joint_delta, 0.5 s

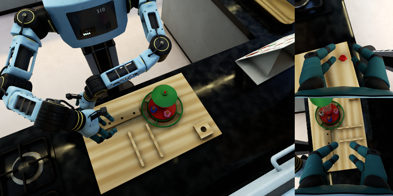R joints 75 32 -51 79 -89 95 -130, 562 -111 253, 6 50 -87, 99 -12 0, 25, tips 19 -21 131, 19 21 131, -19 21 131, -19 -21 131. L joints 73 0 -89 84 -94 60 -115, 361 -206 83, -14 -50 -85, -96 27 0, 39, tips 18 28 131, 19 -27 131, -19 -29 131, -19 28 131. Torso joints 794. Base. Camera 805 -77 880, -41 20 -89, 42 91 1

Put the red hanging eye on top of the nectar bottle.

R500500500500500500500501t500500500i500500500m500500500r500500500 L499499497497496496499501t500500500i500500500m500500500r500500500 B500500500
